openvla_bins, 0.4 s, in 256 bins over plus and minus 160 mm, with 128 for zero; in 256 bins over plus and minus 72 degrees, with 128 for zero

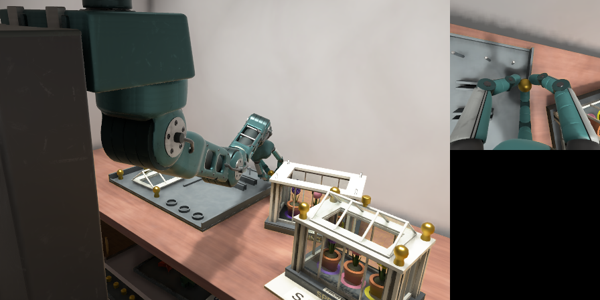R 160 80 1285, 42 74 52, 47 31 -82, 19, tips 0 -18 152, 15 9 153, -16 9 152. Base. Camera 573, 2 -94 -34

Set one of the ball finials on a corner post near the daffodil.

158 80 81 128 120 125 7 128 130 127 125 126 127 130 127 126 128 128 128
